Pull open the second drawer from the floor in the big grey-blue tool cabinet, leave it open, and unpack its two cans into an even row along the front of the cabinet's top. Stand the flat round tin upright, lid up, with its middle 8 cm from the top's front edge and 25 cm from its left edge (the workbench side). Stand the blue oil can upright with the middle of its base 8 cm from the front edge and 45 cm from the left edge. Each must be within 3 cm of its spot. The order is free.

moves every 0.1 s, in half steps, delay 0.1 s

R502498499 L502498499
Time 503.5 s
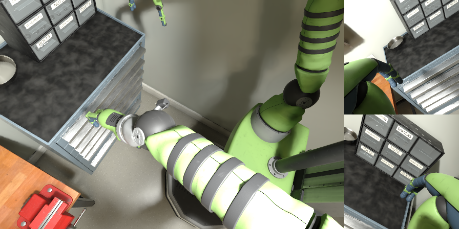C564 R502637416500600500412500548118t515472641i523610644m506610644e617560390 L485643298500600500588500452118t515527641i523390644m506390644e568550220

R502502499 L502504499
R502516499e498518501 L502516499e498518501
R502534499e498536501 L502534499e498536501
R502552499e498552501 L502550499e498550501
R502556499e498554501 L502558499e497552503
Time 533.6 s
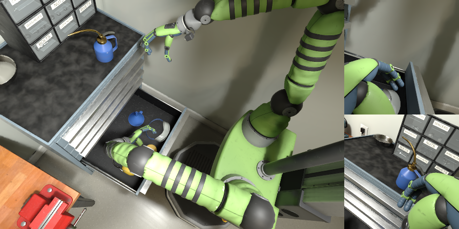C564 R518665391493599486404497527072t515497644i523584643m506584644e635572384 L519785334579560487478507403104t515518643i523399644m506400644e505676285

R543518472506488494500
R523510486
hold
hold
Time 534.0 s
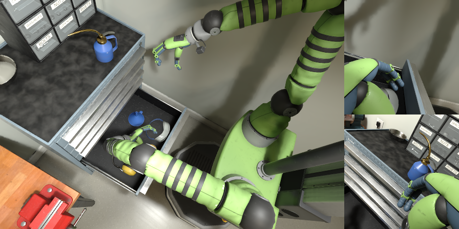C564 R528669385498600491402499518072t515497644i523584644m506584644e640571382 L520786335579559483474507404104t515518643i523399644m506400644e507678287

hold
hold
R501498497
hold
R501498496
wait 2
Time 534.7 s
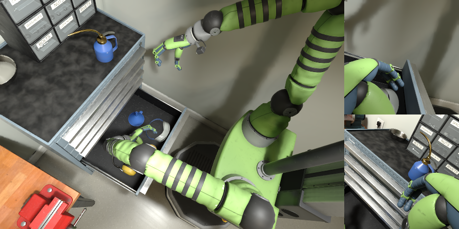C564 R528669385498600491402500518072t515497644i523584644m506584644e640571382 L520786335579560484474507404104t515518643i523399644m506400644e506678287

hold
R504500499
R504506499e499508503 L502506499e499512496
R502518499e499522503 L502518499e499524496
R501534497e497538503 L501536497e499540496
R501550497e494548502 L499550498e502554499
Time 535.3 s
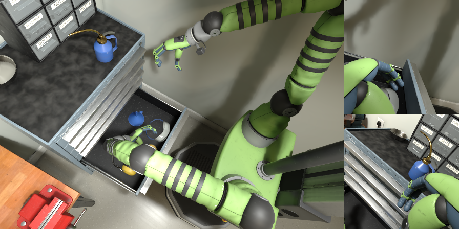C564 R528671385498600491402500518072t515497644i523584644m506584644e640572382 L520787335579560484474507404104t515518643i523399644m506400644e506680287

R501560497e492552502 L499560498e503566501
R502558499e492552501 L500558500e503564501
R502552499e496552501 L502552499e502556499
R501550497e496550501 L502550499e500554500
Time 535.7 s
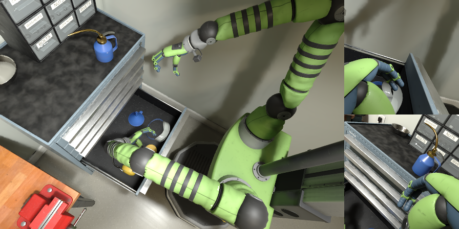C564 R528681385498600491402500518072t515497644i523584644m506584644e639581383 L519797335579559484474507404104t515518643i523399644m506400644e507690287

R501546497e498550501 L502546499e500550500
R501548497e496550501 L502548499e500552500
R502544499e498550501 L502546499e500550500
R502546499e498550501 L502548499e500550500
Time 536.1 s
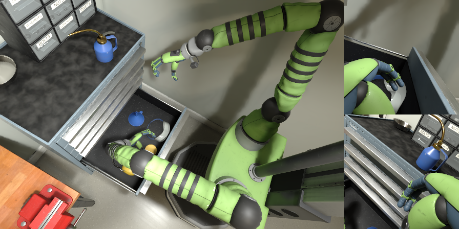C564 R528690385498600491402500518072t515497644i523584643m506584644e639590383 L519806335579560484474507404104t515518643i523399644m506400644e507699287

R502546499e498550501 L500546500e500550500
R501548497e496550501 L500548500e500552500
R502544499e500550500 L501542497e500546500
R502532499e502546499 L501532497e498534501
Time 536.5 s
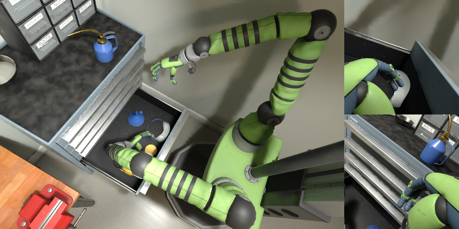C564 R528699385498600491402500518072t515497644i523584643m506584644e639599383 L519815335579560484474507404104t515518643i523399644m506400644e507708286

Re504528499
R501502497
hold
hold
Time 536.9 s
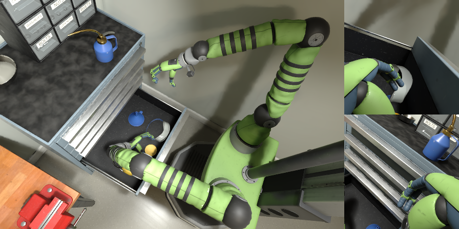C564 R528703385498600491402500518072t515497644i523584643m506584644e640605382 L519819335579560484474507404104t515518643i523399644m506400644e506712286

hold
hold
L504520499
L507540496
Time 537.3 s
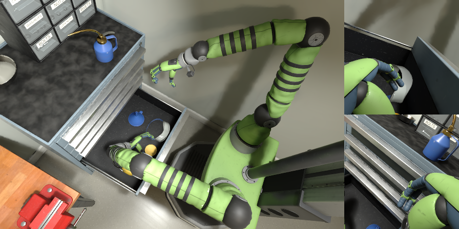C564 R528703385498600491402500518072t515497644i523584643m506584644e640605382 L519820335579560484474507404104t515518643i523399644m506400644e506713287

L509556495
L509558495
L509556495501500502500
L509550495
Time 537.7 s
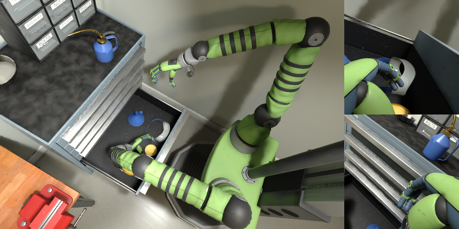C564 R528703385498600491402500518072t515497644i523584643m506584644e640605382 L521829334579559483474507404104t515518643i523399644m506400644e508721287

L509542495
L508536498
L510532497
L508530498
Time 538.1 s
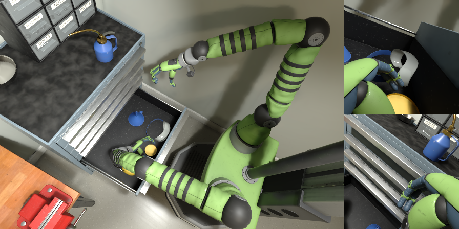C564 R528703385498600491402500518072t515497644i523584644m506584644e640605382 L522837333578560484474507404104t515518643i523399644m506400644e511729286

L505526496
L503520497
L502512499
hold
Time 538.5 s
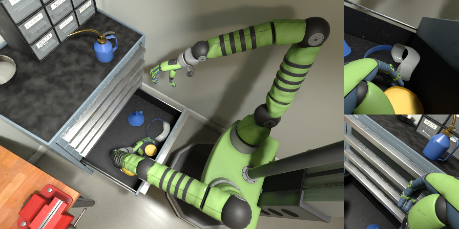C564 R528703385498600491402500518072t515497644i523584643m506584644e640605382 L523841333578560483474507404104t516518643i523399644m506400644e513735286

hold
Lt498500500
Lt497500500
Lt497496501i500503500m499503500
Lt498495503i500505500m499505500
Lt498494501i500505500
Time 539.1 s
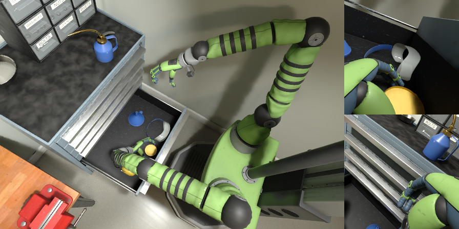C564 R528703385498600491402500518072t515497644i523584644m506584644e639605382 L523841333578560483474507404102t517518643i523402644m507401643e514736286

Lt498496502i500505500m499505500
Lt498498499i500505500m499505500
Li500505500m499505500
Lt498498500i500505500m499505500
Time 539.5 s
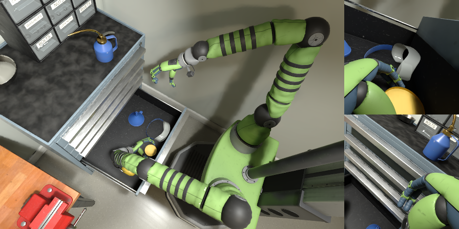C564 R528703385498600491402500518072t515497644i523584644m506584644e639605382 L523841333578560483474507404096t517517644i523408644m507404643e514736286

Lt498497502i500505500
Lt498493500i500505500m499505501
Lt498492499i500505500m500505500
Li500505500
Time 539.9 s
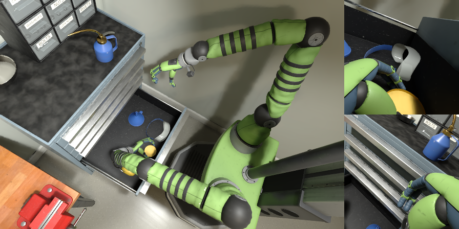C564 R528703385498600491402500518072t515497644i523584644m506584644e639605382 L523841333578560484474507404092t516516644i523412644m507407643e514736286

Lt499497503i499500500m499500500
L503502497t499483507i499511500m499505500
Lt500468508i498521498m499511499
Lt499456505i498529495m499516498
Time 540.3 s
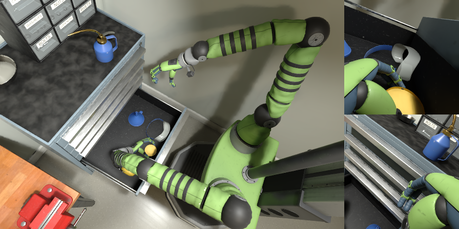C564 R528703385498600491402500518072t515497644i523584643m506584644e639605382 L523841333578560484474507404089t517513645i523410644m507408643e514736286

Lt499460504i498529495
Li498530495m499516498
Lt498463504
L502500499
L502488499
